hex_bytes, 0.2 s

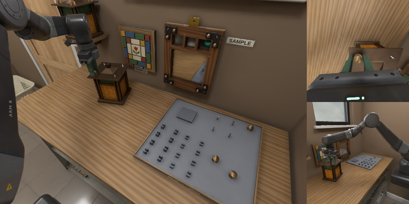R -311 403 703, 0 100 0, 12 0 99, 31. Base. Camera 596, -2 66 75, 100 3 0

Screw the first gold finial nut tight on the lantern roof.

7FD8037FD8047FE271B74800800800
